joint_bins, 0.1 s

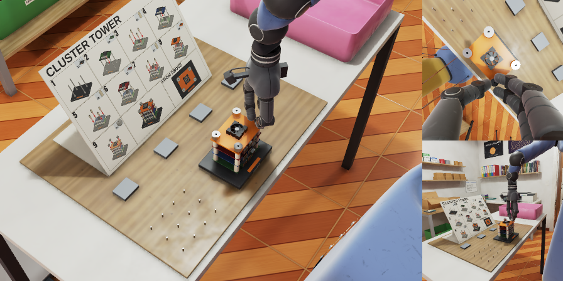R joints 131 30 -118 134 -61 22 -145, 530 -93 147, -2 1 -100, 91 -41 -2, 3, tips 0 -14 176, 15 12 178, -15 12 178. Torso joints 555. Camera -79 463 1088, 51 -35 -78, -57 -82 0

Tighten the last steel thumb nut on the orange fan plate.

129 128 126 128 129 128 108 5 128 128 128 128 128 128 128 128 128 128
